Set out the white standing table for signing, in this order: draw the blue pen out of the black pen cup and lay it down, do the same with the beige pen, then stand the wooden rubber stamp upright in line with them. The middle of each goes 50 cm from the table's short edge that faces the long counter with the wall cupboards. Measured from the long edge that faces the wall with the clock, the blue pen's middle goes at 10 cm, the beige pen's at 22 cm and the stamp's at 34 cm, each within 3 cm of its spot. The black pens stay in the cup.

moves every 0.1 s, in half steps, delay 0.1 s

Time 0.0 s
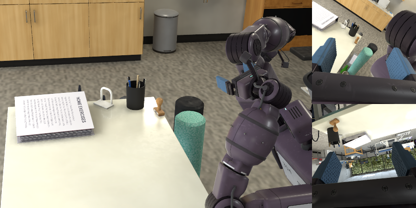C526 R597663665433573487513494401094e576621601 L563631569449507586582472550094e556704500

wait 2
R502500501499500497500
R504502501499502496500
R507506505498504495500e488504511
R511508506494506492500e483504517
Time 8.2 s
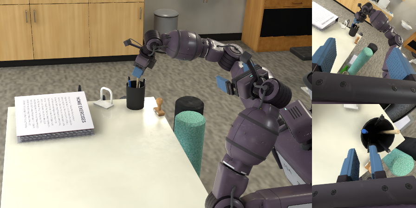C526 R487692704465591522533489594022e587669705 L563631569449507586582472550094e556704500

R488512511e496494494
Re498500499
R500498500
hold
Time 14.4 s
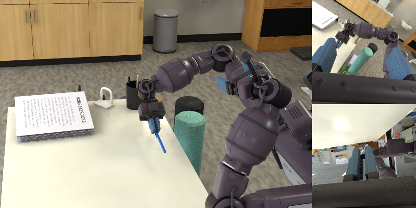C526 R509721627522557421596501528008e576666695 L563631569449507586582472550094e556704500

R501544492495504496500
R501522496
hold
hold
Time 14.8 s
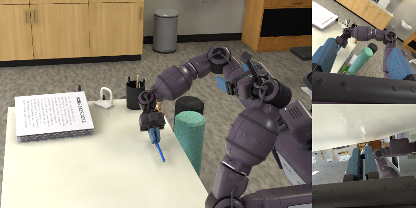C526 R510729626522554418597499525008e573668694 L563631569449507586582472550094e556704500

hold
hold
R500502500
R500504500
R500506500
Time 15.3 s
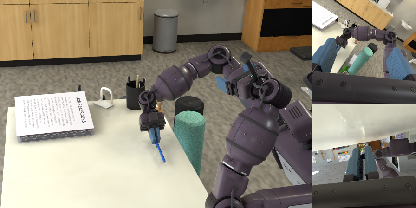C526 R510729626522554418597499525008e573668694 L563631569449507586582472550094e556704500

R500506500
R500508500
R500510500
R500510500
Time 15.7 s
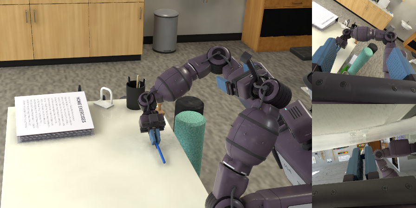C526 R510730626522554418597499525008e572668694 L563631569449507586582472550094e556704500

R500510500
R500510500
R500510500
R500500500
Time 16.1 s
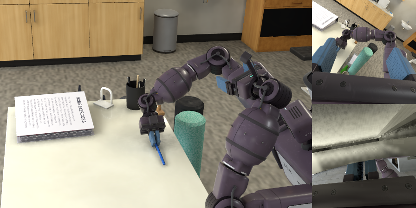C526 R510732626522554418597500525008e572668693 L563631569449507586582472550094e556704500

hold
hold
hold
hold
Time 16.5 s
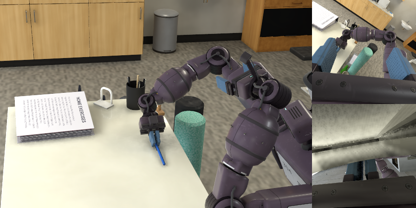C526 R510732626522554418597499525008e572668693 L563631569449507586582472550094e556704500

hold
R500500500500500500514
hold
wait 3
R498500499
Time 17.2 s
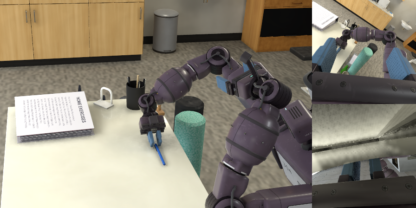C526 R510732626522554418597499525022e572668693 L563631569449507586582472550094e556704500

hold
R499490502
R500474506501500503500
R498448512505498504500
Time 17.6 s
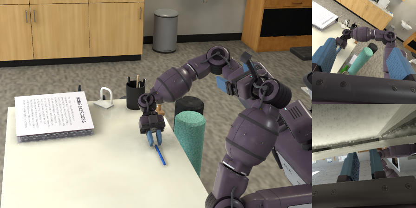C526 R510731626521554418597500525022e572668693 L563631569449507586582472550094e556704500

R495428520509496505500
R491420537516494510500
R490426558522492516500
R487436578531488521500
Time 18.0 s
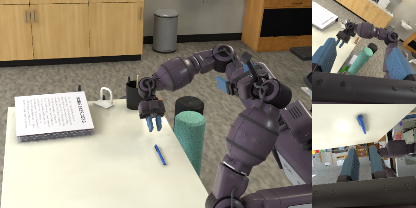C526 R508714634520564425596505529022e579668699 L563631569449507586582472550094e556704500

R486448593537486526500
R484454598541486527500
R483456602543486528500
R480458603542484530500
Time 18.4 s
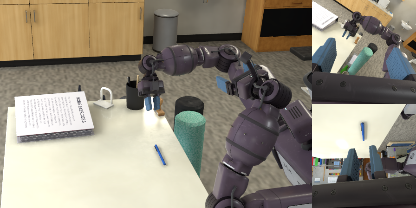C526 R505705651512582444591513539022e582669702 L563631569449507586582472550094e556704500

R480458605542484530500
R481462608543484528500
R480468610543484528500
R480476612543484528500
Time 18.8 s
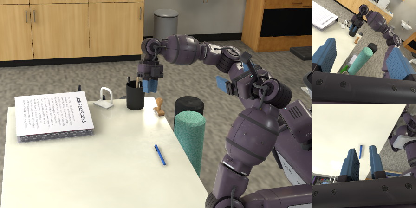C526 R501696673498596472583517553022e585671704 L563631569449507586582472550094e556704500

R478484615541486527500
R478492615539486527500
R478498615539486527500
R480502610537486526500
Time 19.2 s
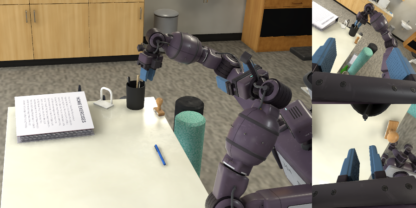C526 R497693697479598498573517566022e585681709 L563631569449507586582472550094e556704500

R482508604534488523500
R485510584527490518500
R490508558519494513500
R496504530513496507500
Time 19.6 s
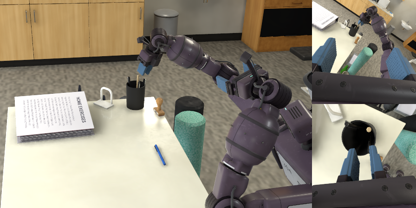C526 R493693716464592516566513574022e585693712 L563631569449507586582472550094e556704500

R498502512
hold
hold
R495502507
R489506513
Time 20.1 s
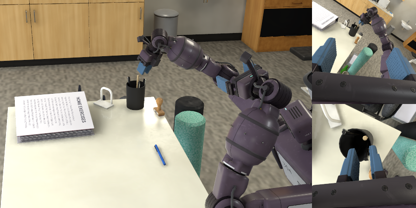C526 R493694719462590520565511575022e586695713 L563631569449507586582472550094e556704500

R483510519
R477514522
R484524516
R492534506
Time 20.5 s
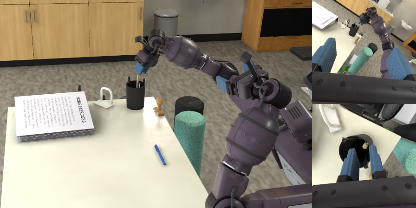C526 R489696722462591520565511575022e585692712 L563631569449507586582472550094e556704500

R496538499
R499532497
hold
R500504500
